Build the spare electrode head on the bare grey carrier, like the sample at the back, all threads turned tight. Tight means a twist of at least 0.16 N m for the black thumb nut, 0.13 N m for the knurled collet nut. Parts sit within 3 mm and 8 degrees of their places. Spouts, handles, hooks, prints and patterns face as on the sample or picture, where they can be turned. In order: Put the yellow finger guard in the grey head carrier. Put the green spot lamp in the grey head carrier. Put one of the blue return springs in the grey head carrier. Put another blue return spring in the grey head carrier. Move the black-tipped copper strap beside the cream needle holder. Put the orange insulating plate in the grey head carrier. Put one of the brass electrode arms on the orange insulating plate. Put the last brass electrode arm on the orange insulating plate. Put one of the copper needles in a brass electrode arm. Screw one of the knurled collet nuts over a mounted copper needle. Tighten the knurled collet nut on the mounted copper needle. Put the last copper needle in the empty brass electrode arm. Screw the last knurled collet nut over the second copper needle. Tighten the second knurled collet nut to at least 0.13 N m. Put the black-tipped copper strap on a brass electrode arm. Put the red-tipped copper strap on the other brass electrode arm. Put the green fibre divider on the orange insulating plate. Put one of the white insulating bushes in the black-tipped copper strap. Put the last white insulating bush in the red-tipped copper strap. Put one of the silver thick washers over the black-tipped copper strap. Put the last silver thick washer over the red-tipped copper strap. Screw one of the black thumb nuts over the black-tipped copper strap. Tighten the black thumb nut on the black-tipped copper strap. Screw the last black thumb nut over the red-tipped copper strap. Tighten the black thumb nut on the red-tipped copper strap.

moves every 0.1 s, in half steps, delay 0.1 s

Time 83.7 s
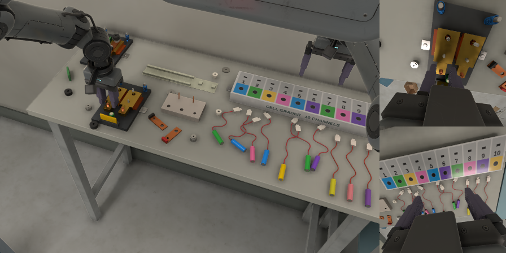C550 R593659432500600500594500467094e587601342 L446689437500600501594500466030e414578378

L590484513
L603498515
L601500515498500500500
L598500513
L598500513
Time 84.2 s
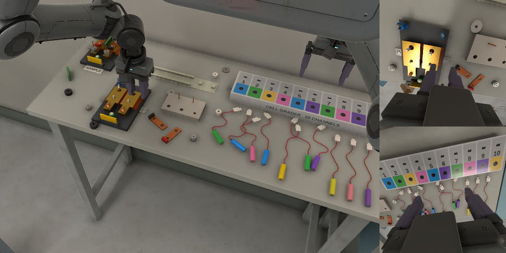C550 R593659432500600500594500467094e587601342 L471685441500600501594500466030e428589382

L600502513
L598502513
L598500513
L594500512
L573500510
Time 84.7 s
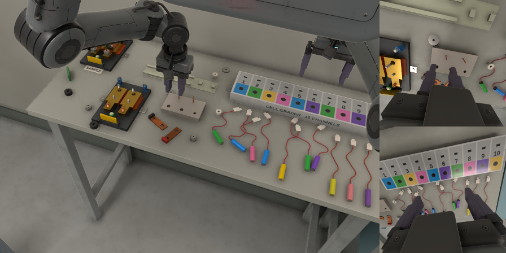C550 R593659432500600500594500467094e587601342 L499686444500600500594500466030e444597389

L548500507
L523500504
L508500500
hold
hold
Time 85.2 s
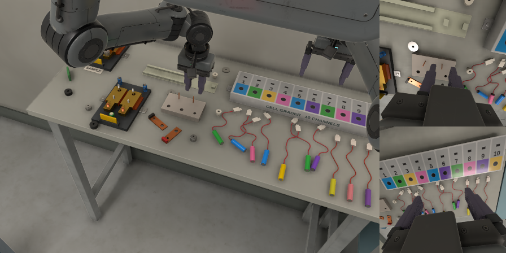C550 R593659432500600500594500467094e587601342 L508686446500600500594500466030e449598391

hold
L500514500500500500483
L498530500
L498536500
L500536500
L500526500
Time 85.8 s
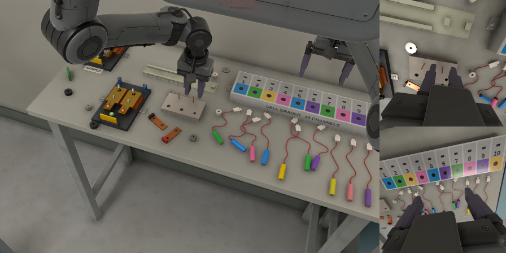C550 R593659432500600500594500467094e587601342 L508692446500600500594500466030e448598395

L500516498
hold
hold
L500500502
hold
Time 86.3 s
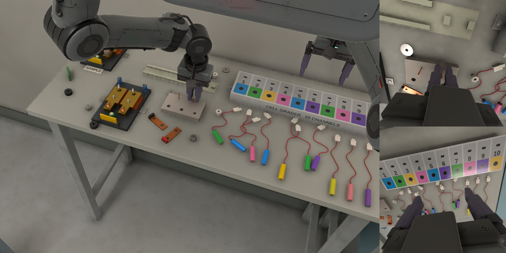C550 R593659432500600500594500467094e587601342 L508695445500600500594500466013e449598395

hold
hold
L500500500500500500487
hold
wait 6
L500482500
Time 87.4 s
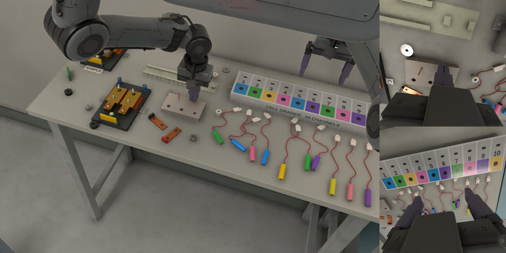C550 R593659432500600500594500467094e587601342 L508695445500600500594500466000e449598396

L498462498
L478444494e484496471
L455436488
L424454484
L404480478
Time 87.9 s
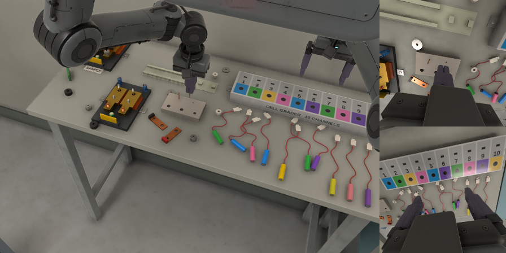C550 R593659433500600500594500467094e587601342 L503684444500600501594500466000e445597389

L395496476
L398502477
L398506477
L398506477
L400504477e438454484
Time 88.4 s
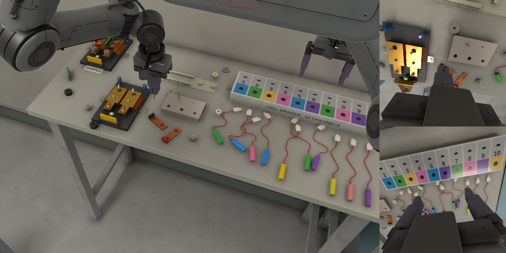C550 R593659432500600500594500467094e587601342 L473682438500600500594500466000e425586376

L408506479
L434512486
L466516492
L489512496
hold
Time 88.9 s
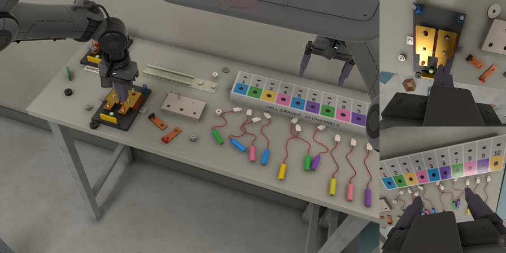C550 R593659432500600500594500467094e587601342 L455685434500600500594500466000e417580375

L500500500
hold
L500502500
L500508500
L500512500502500500500
hold
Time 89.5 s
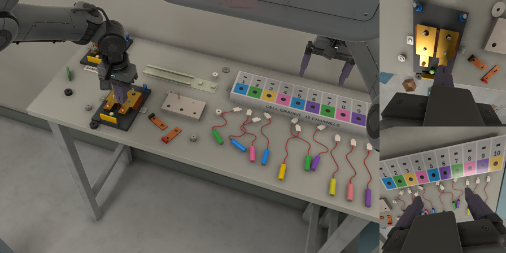C550 R593659433500600500594500467094e587601342 L455686433500600501594500466000e417580375

L500502500
hold
hold
L500508500498500500500
L500514500496500501500
L502510500
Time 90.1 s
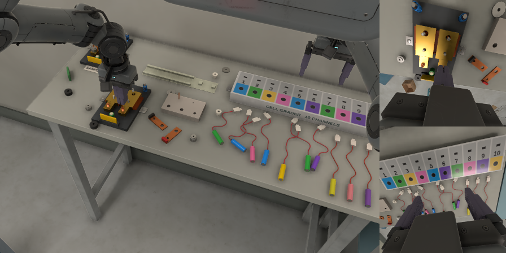C550 R593659432500600500594500467094e587601342 L455687433500600501594500466000e418580375

L500504500
hold
hold
L500500500500500500529
hold
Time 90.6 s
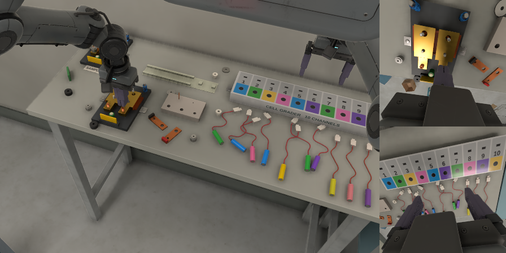C550 R593659432500600500594500467094e587601342 L455689433500600499594500466000e418581376

hold
hold
hold
hold
hold
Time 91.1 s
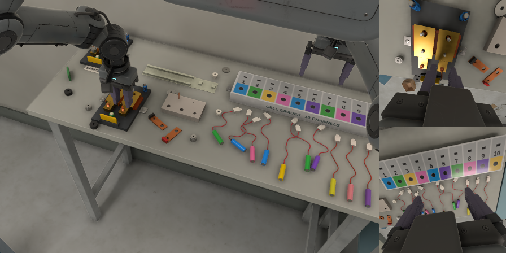C550 R593659432500600500594500467094e587601342 L455689433500600499594500466030e418581376

hold
L500496500
L500482500
L502468500500498502500
L519464492500486500500
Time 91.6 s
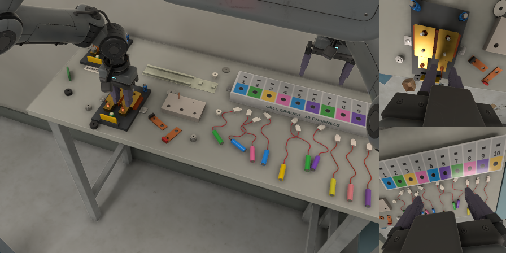C550 R593659432500600500594500467094e587601342 L455686433500600500594500466030e418580375

L541468482500474500500
L556484475500466500500
L564500473500464500500
L566510471500464500500
L564516471500464500500
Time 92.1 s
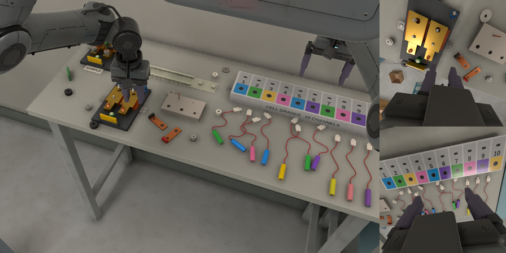C550 R593659432500600500594500467094e587601342 L468681428500600500600500494030e427584365

L562518472500464500500
L564518473500464500500
L564516473502464500500
L564516471502464500500
L562518472500464500500
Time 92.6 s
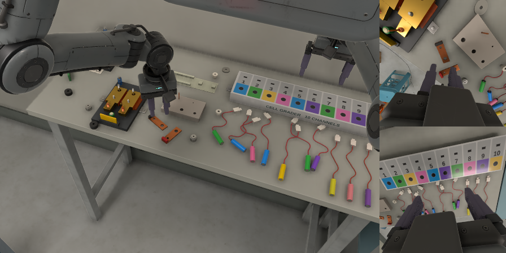C550 R593659432500600500594500467094e587601342 L486686420500600500596500528030e435588362

L564518473500464500500e522514508
L564516473502464500500
L560516474502466500500
L555514477500472500500
L543510481500478500500
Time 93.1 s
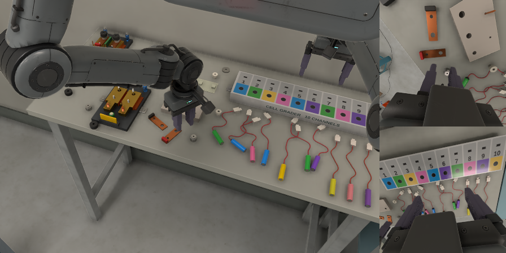C550 R593659432500600500594500467094e587601342 L503691413500600500581500559030e442592364

L522506490
L506502497
L500500500500500500500
hold
L500504500
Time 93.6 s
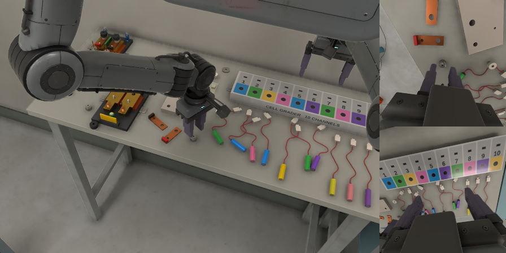C550 R593659433500600500594500467094e587601342 L508692411500600500576500564030e444593364

L498526500
L498546500
L500542500
L500528500
L500514500
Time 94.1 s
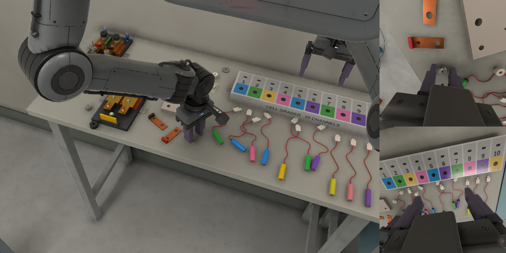C550 R593659432500600500594500467094e587601342 L507699411500600500576500564030e447594365

hold
hold
L500500500
L500500500500500500485
hold
L500500500
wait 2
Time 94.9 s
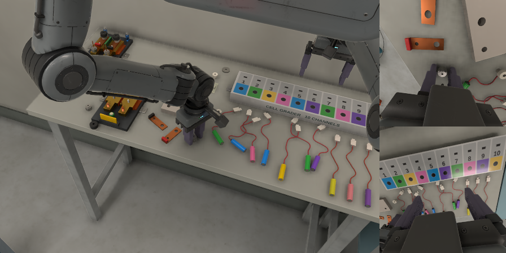C550 R593659432500600500594500467094e587601342 L507701411500600500577500564017e448595366

hold
hold
L500500500500500500497
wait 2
Le489502514
Le474502536
L498500502e468502547
Le471500550
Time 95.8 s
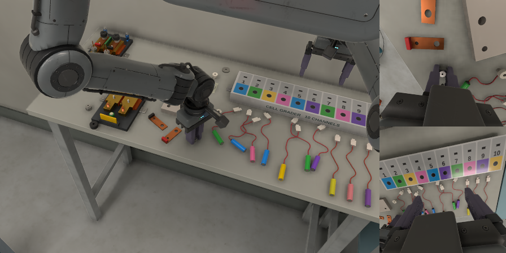C550 R593659432500600500594500467094e587601342 L507701411500600500577500564017e444595372

Le475498552
Le478498553
L500496500e481498547
L500480500500496500500e482494522
L494462501500488500500e480490490
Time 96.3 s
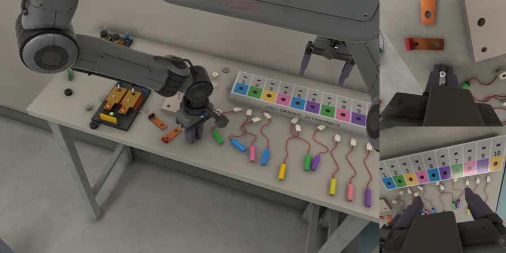C550 R593659433500600500594500467094e587601342 L507700411500600500576500565017e437594384

L467452510498462498500e473482454
L439448524500436498500
L419456534500424500500
L409466536500422502500
L407470536500422502500
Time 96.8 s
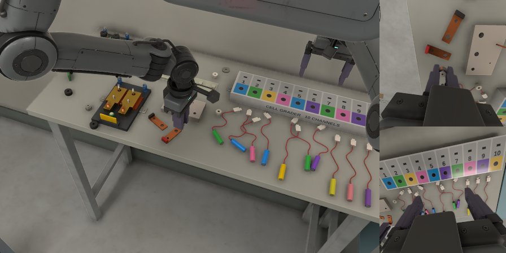C550 R593659432500600500594500467094e587601342 L496689416500600500542500591017e432589370

L406470539500422500500e547490417
L406472539500422500500
L404470541500422502500
L407470536500422502500
L413472533500428502500
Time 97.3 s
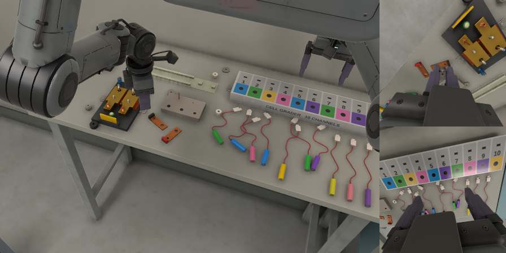C550 R593659432500600500594500467094e587601342 L467679427500600500462501592017e456589347

L434480527500450502500
L459488520500470502500e554514518
L480494512500486502500
L497498505
hold
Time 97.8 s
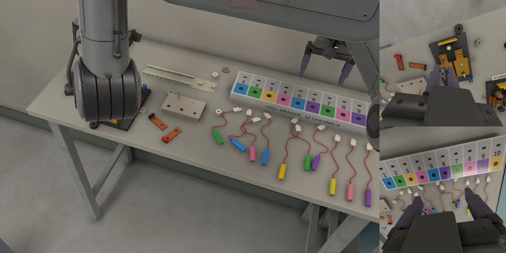C550 R594659432500600500594500467094e587601342 L455676432500600500432500574017e470592350

hold
L502516502
L500534500
L498544500
L500544500e488504511
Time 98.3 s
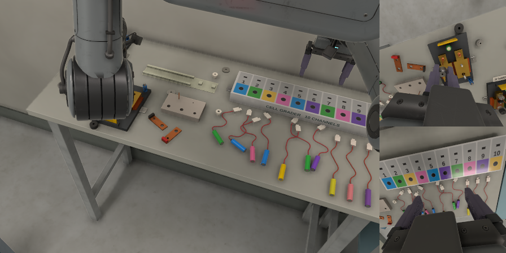C550 R593659432500600500594500467094e587601342 L454681431499600500433500574017e465592351

L500534502500500500500
L502524500
L498512500
hold
L502500500
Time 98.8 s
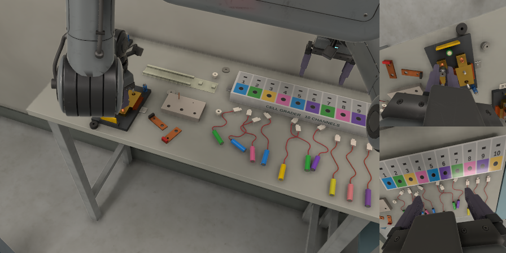C550 R593659432500600500594500467094e587601342 L454688432499600500433500574017e464593353

hold
hold
hold
L500516500
L500528500502500500500
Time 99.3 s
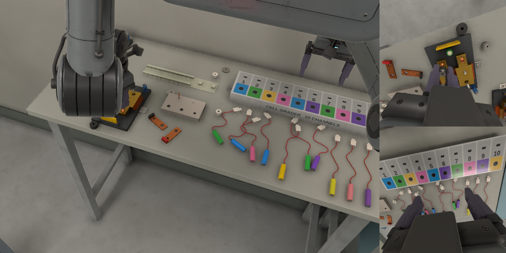C550 R593659432500600500594500467094e587601342 L454689432499600499433500574017e463593353

L500526500
L500518500
hold
L500502502
hold
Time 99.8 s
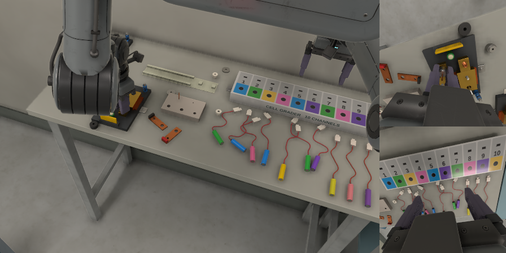C550 R593659432500600500594500467094e587601342 L454693431500600500433499574017e462593354

hold
L500502502500544500500
L500502502500588500500e423492513
L500502502500602500500
L500502502500604500500
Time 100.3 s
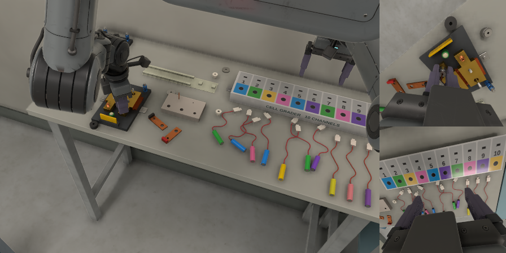C550 R593659432500600500594500467094e587601342 L454693432499600501478499598017e449592356

L502502502498606500500e410480538
L502502502498606500500
L502502502500604498500
L502502502500604498500
L502502502498604500500e429472563
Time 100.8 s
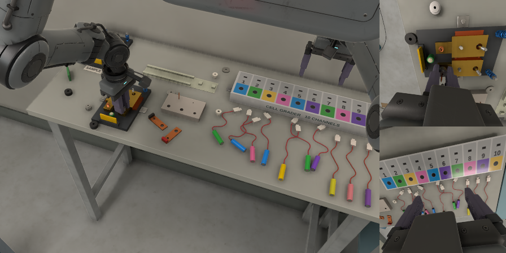C550 R593659432500600500594500467094e587601342 L454693432500600501562500578017e431587364

L502502502498604500500
L502502502498604500500
L502504500500604500500
L502504500500604498500
L502502500498604500500
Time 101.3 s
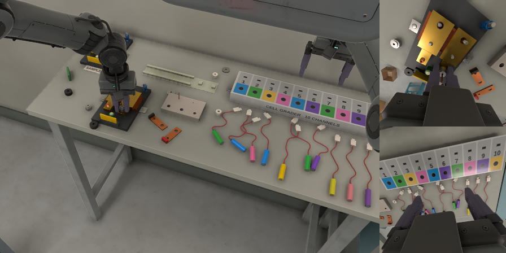C550 R593659432500600500594500467094e587601342 L454693432500600501598500482017e412577384

L502502502498604500500
L502502502500604500500
L502502502500604500500
L502502502500604500500
L502502502498604500500
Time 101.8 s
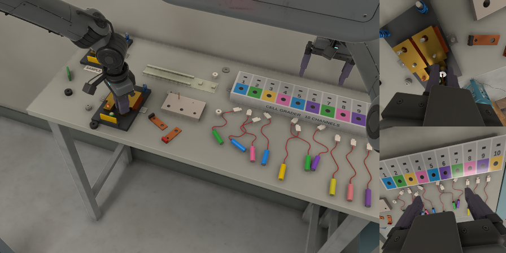C550 R593659432500600500594500467094e587601342 L454693432500600501547501412017e408572396

L502502502498604500500
L502502502500604500500
L502502502500604500500
L502502502500604500500
L502502502500602498500
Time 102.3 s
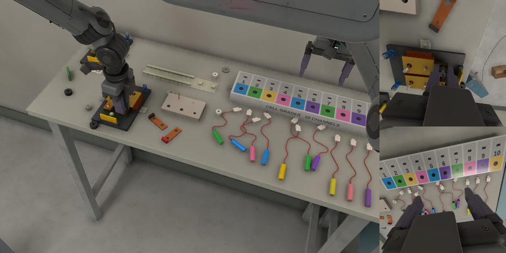C550 R593659432500600500594500467094e587601342 L454693431499600501443500417017e407567409

L502502502498602498500
L502502502498604500500
L502502502500604500500
L502502502500604500500
L502502502500604500500
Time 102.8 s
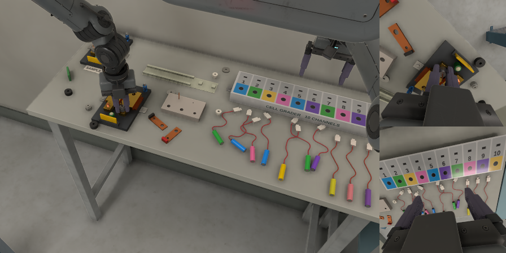C550 R593659432500600500594500467094e587601342 L454693431499600500400499502017e407564416

L502502502500604500500
L502502502500602500500
L502502502498602500500
L502502502498604500500
L502502502500596500500
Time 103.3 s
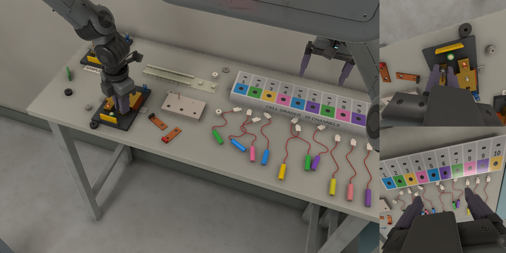C550 R593659432500600500594500467094e587601342 L454693432499600500446500584017e408562422

L502502502500560500500
hold
hold
L502502502500500500500
hold
L502502502500500500509
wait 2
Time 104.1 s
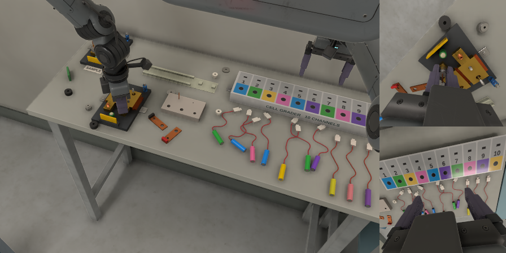C550 R593659432500600500594500467094e587601342 L454693432499600500471500596017e409562423

hold
hold
hold
hold
hold
L502500498500492500500
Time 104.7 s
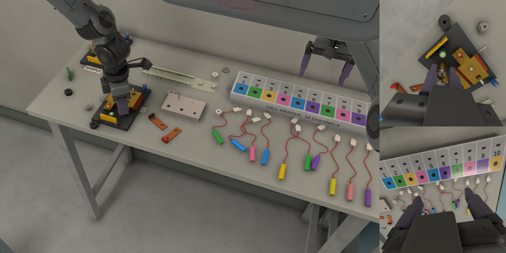C550 R593659432500600500594500467094e587601342 L454694432499600500470500596026e409562423

L502500498500456500500
L500500500500418498500
L500500502502400498500
L498500500500396500500
L500500500500396500500
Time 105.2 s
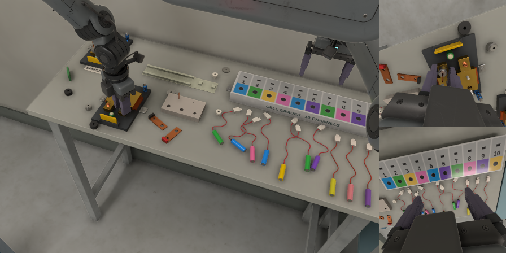C550 R593659433500600500594500467094e587601342 L454694432500600500426500568026e408563420

L500500502500398500500
L500500500500398500500
L500500500500398500500
L500500500500398500500
L500500500500396500500
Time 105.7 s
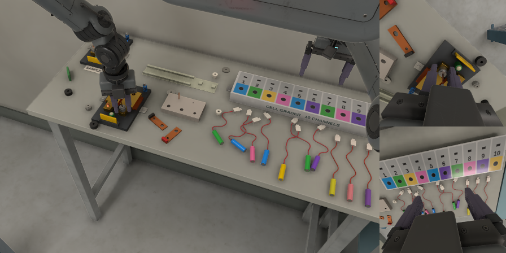C550 R593659432500600500594500467094e587601342 L454694432500600500406500467026e407566413

L500500500502396500500
L500500500500398500500
L500500500500398500500
L500500500500398500500
L500500498500398500500
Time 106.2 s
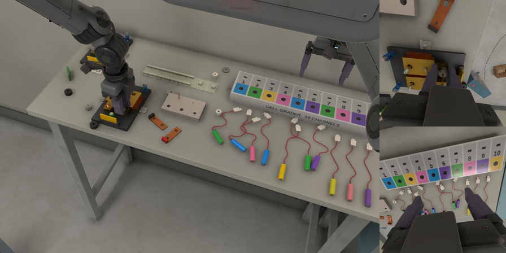C550 R593659433500600500594500467094e587601342 L454694432500600500476500403026e407569405

L500500500500396500500
L500500500500396500500
L500500500500398500500
L500500500500398500500
L500500500500398500500
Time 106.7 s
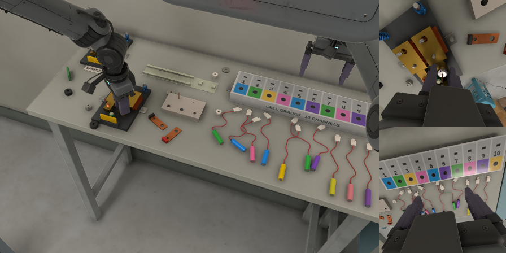C550 R593659432500600500594500467094e587601342 L454693432500600500568500427026e409573394

L500500500502398500500
L500500500500398500500
L502500500500396500500
L502500502500398500500
L500500498500398500500
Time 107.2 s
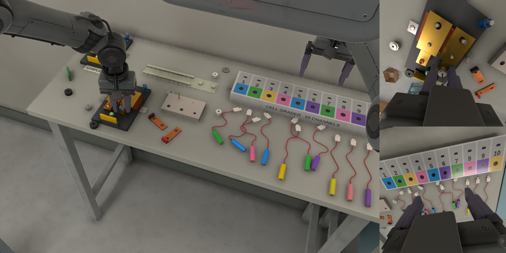C550 R593659433500600500594500467094e587601342 L454693432500600500599500517026e417580378

L498500500500398502500
L500500500500398502500
L502500500502398500500
L500500500502398500500e570522452
L500500500500398500500
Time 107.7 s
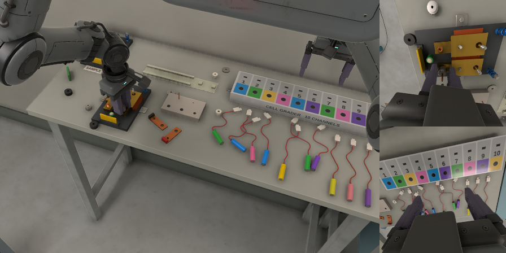C550 R593659433500600500594500467094e587601342 L454693432500600500549500587026e431587364

L500500502500398500500
L502500500500400502500e582518470
L500500500500400502500
L498498502502406502500
L500500500500442500500
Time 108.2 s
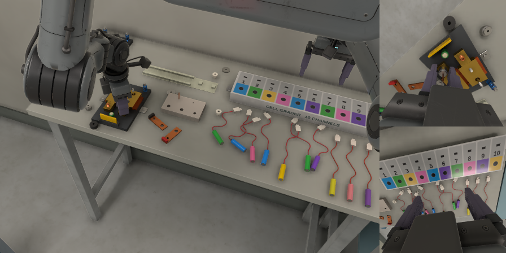C550 R593659432500600500594500467094e587601342 L454693432500600500446500584026e459593355

L500500500500482500500
hold
L500500500
L500500500500500500488
hold
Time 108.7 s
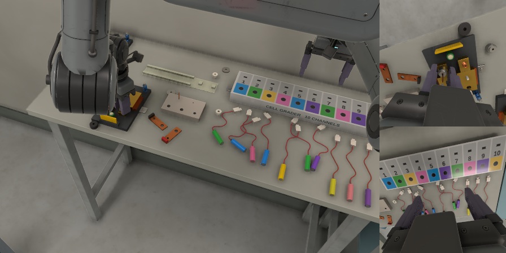C550 R593659432500600500594500467094e587601342 L454693432500600500433500574026e461593354

hold
hold
hold
hold
hold
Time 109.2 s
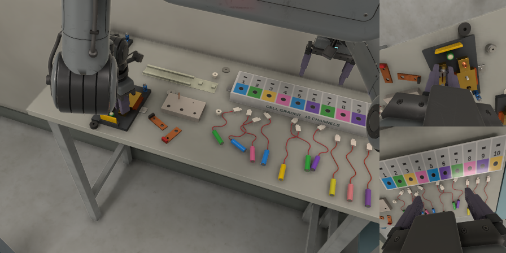C550 R593659432500600500594500467094e587601342 L454693432500600500433500574018e461593354

hold
L500500500500544500500
L500500502500588502500
L498500502500602500500
L500500502500602500500e410484528
L502500500500602500500
